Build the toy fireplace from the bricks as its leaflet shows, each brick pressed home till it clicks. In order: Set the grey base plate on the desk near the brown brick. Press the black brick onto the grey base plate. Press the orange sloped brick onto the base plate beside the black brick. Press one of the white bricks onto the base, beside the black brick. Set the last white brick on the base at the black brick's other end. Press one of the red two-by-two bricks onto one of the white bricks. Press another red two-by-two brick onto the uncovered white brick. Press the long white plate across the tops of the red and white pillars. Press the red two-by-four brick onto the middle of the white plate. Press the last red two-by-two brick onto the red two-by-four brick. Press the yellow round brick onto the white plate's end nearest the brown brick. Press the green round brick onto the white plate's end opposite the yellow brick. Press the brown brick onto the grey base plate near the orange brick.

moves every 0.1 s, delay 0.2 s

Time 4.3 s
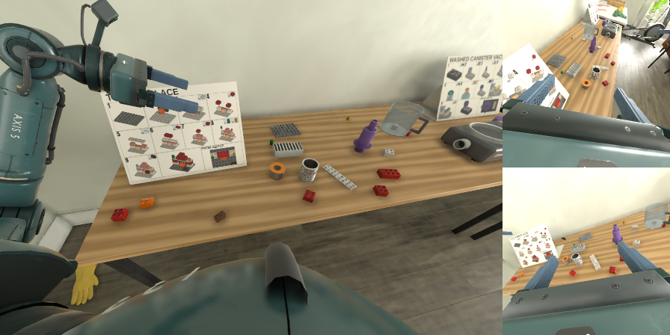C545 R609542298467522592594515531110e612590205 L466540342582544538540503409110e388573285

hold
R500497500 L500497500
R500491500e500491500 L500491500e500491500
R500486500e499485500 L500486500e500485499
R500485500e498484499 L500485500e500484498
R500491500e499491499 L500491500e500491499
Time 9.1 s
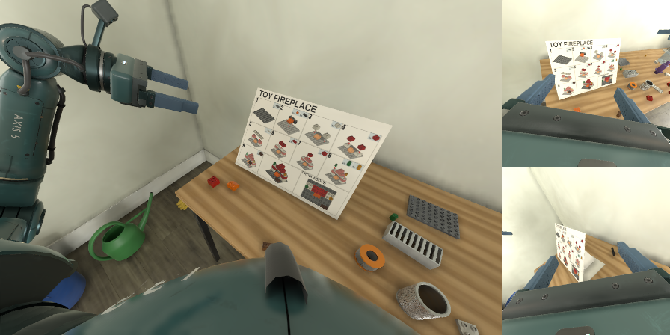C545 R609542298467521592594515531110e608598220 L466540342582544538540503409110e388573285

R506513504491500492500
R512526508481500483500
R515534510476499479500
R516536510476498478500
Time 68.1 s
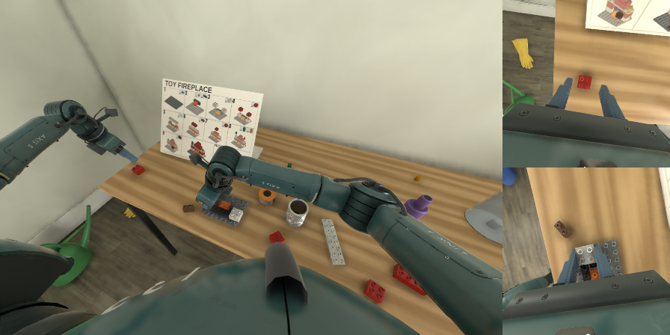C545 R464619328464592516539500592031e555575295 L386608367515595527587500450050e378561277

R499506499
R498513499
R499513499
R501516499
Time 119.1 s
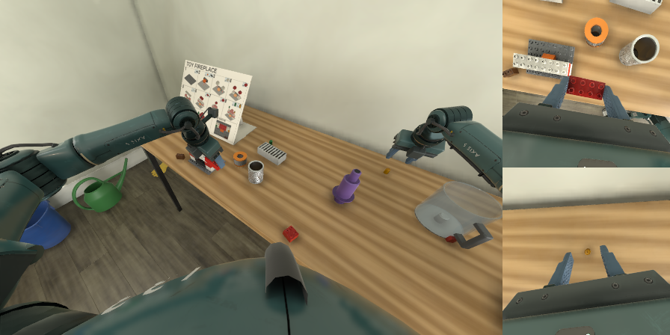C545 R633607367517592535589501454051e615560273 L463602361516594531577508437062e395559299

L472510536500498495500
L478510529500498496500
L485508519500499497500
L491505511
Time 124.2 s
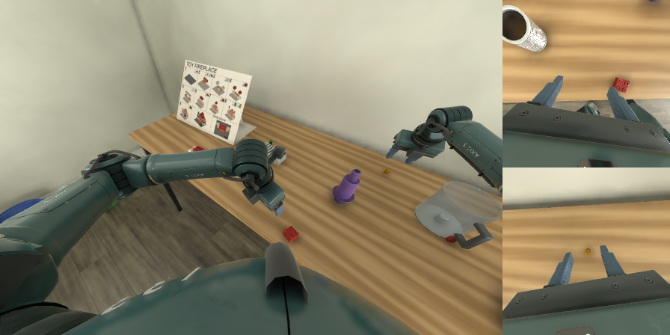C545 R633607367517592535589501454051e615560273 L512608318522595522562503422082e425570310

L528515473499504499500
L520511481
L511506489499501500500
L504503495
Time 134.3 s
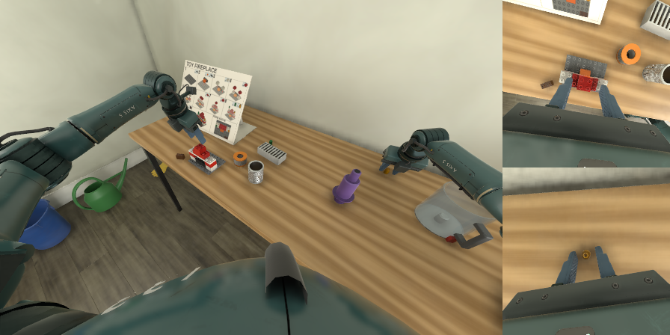C545 R632623367518592535589500454033e612565274 L448596379518595524580500439050e399556303

hold
hold
hold
hold
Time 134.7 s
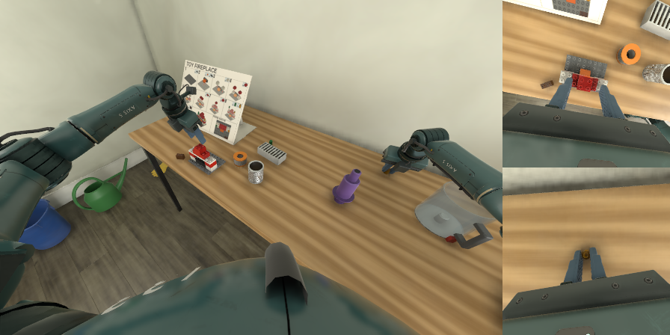C545 R632623367518592535589500454015e612565274 L448596379518595524580500439050e399556303

hold
R500491500
R500482500
R500473501
R500471500
R500474500
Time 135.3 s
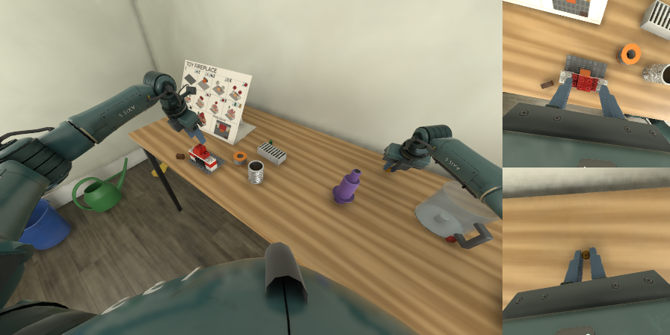C545 R632618367518592535589500454015e614563274 L448595379518595524580500439050e399556303

R500482500
R500490500
R500497500
hold
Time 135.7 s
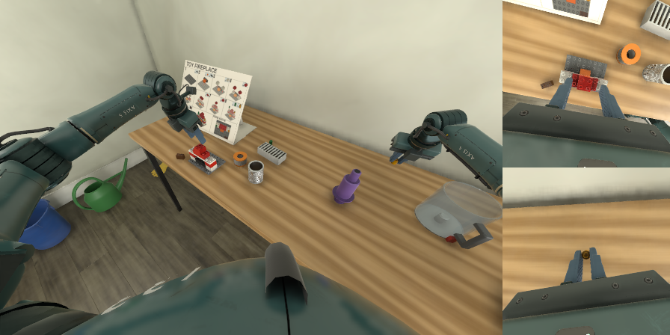C545 R632608368518592535589500455015e615560274 L448595379518595524580500439050e399556303

hold
hold
B501503500
B504507500
B507511500
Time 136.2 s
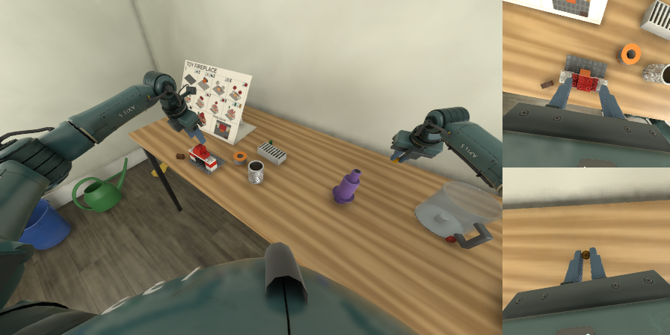C545 R632608368518592535589500454015e615560274 L448596379518595524580500439050e399556303

B509516500
B511521500
L499500500 B514525500
B516528500
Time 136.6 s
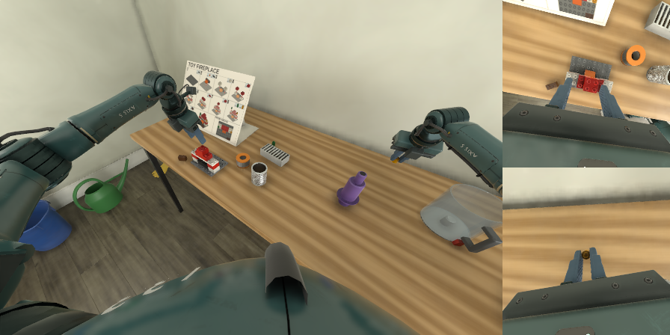C545 R632608368518592535589500454015e614560274 L448595379518595524580500439050e399556303

B518531500
B519533500
B520535500
B521537500
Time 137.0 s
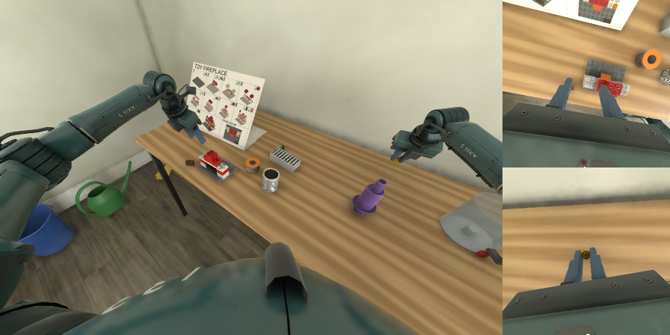C545 R632608368518592535589500454015e613560275 L448595379518595524580500439050e397556304

B522538500
B522539500
B522539500
B521538500
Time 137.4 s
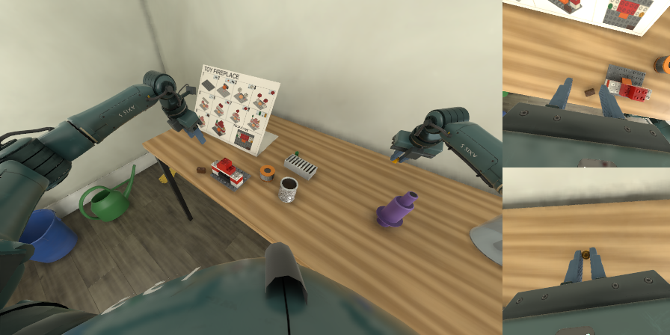C545 R632608368518592535589500454015e613560275 L448595379518595524580500439050e397556305

B521536500
B519534501
B517531501
B516528500
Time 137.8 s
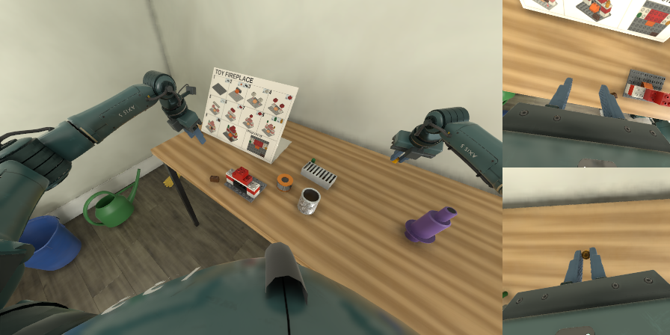C545 R632608368518592535589500454015e615560274 L448595379518595524580500439050e399556303

B514525500
B512521500
B510517500
B507512500
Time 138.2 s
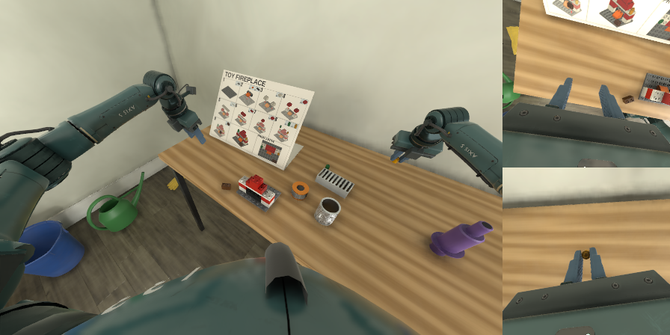C545 R632608367518592535589500454015e614560274 L448596379518595524580500439050e398556304

B504507500
hold
hold
R498499499500499500500
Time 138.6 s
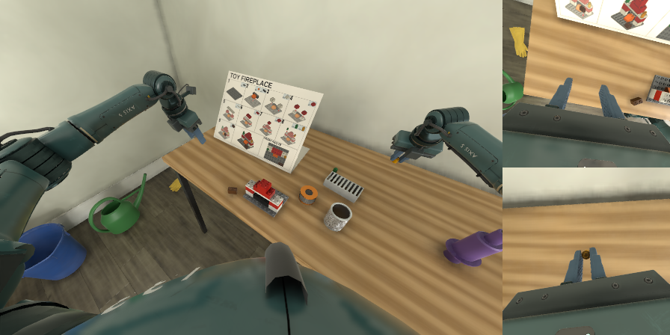C545 R632608368518592535589500454015e615560274 L448595379518595524580500439050e399556303

R483490497499495500500
R466481495498490500500
R454476493497486499500
R451477491497485499500
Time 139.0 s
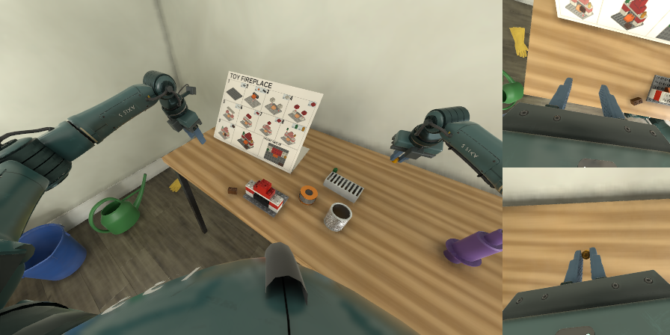C545 R627605367516592535591499459015e616559272 L448595379518595524580500439050e399556303

R448481491497485499500
R447486491498485499500
R445491491498485499500
R445494490498485499500
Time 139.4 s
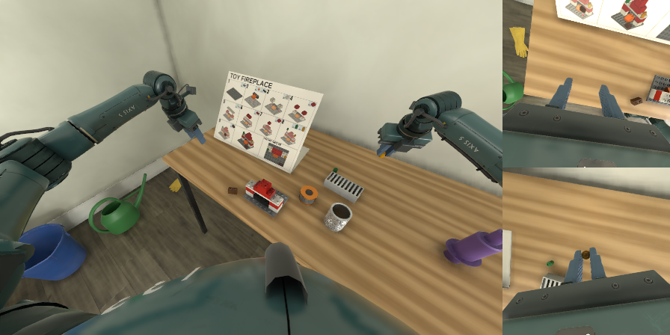C545 R607597363511593535598496479015e617558272 L448595379518595524580500439050e399556303

R445497491499485498500
R445499491499485498500
R444500491499485499500
R445501490499485499500
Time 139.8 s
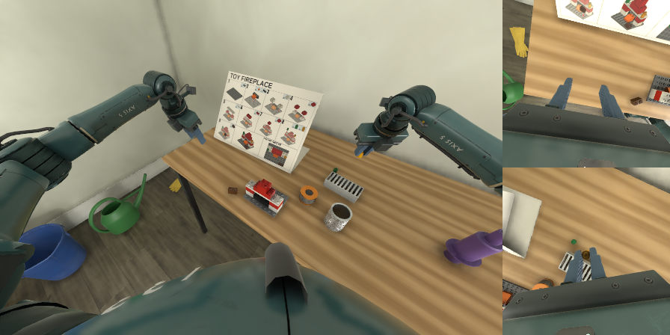C545 R587594360507593535600494498015e615559274 L448595379518595524580500439050e399556303

R445501490499485499500
R444500491499485500500
R445500491499485500500
R445500491500484500500
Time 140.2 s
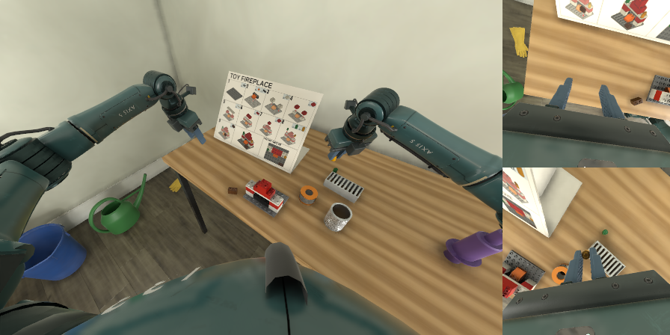C545 R560595355500594534597491523015e607561282 L448595379518595524580500439050e399556303

R446500491500484501500
R445500491499485502500
R444500490499485502500
R444501490499484502500
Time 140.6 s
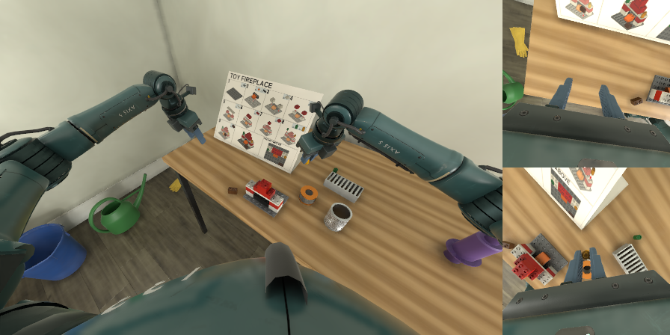C545 R537595351492594533589492544015e597562289 L448595379518595524580500439050e399556303

R446503491500484503500
R446505491500484504500
R449513491500484505500
R455520492500485505500
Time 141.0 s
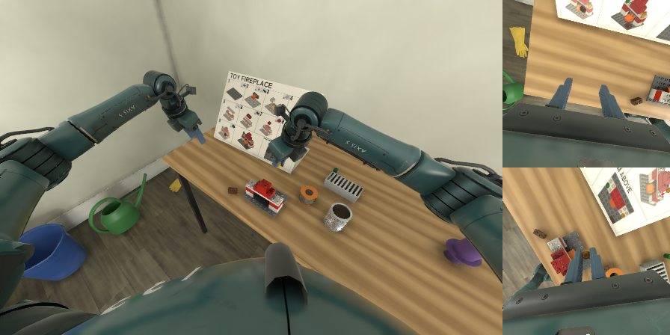C545 R514595347482594529577495563015e585563295 L448595379518595524580500439050e399556303

R473526495501488504500
R490526498501491503500
R500520500501495502500
R502511501
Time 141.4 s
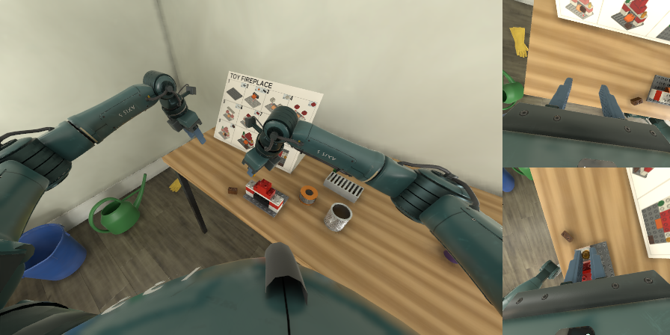C545 R499602344472593525565499576015e579567295 L448595379518595524580500439050e399556303

hold
hold
R500500500
hold
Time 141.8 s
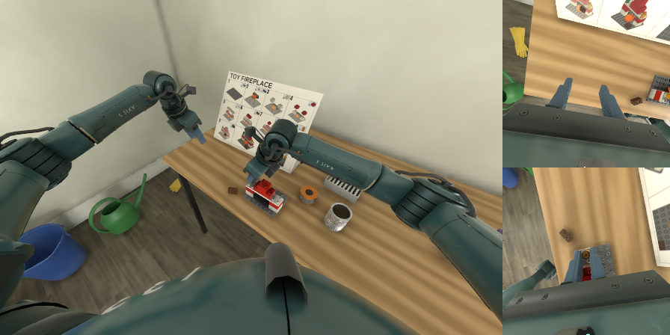C545 R499608344469592525561499579015e580570294 L448595379518595524580500439050e399556303

R500501500
R499505500
R499510500
R499510500
R500509500
R501509499499500500500
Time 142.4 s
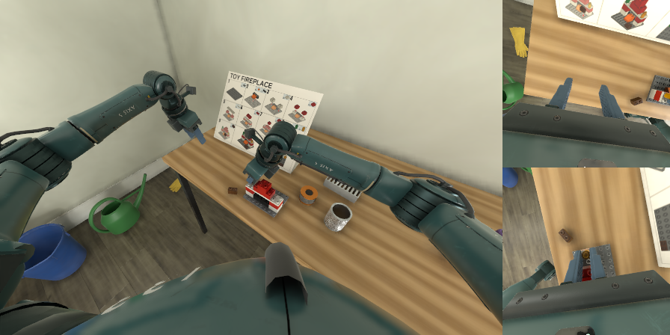C545 R499610344469592525561499579015e580571293 L448595379518595524580500439050e399556303

R501508499
R501505499
R501502499
hold
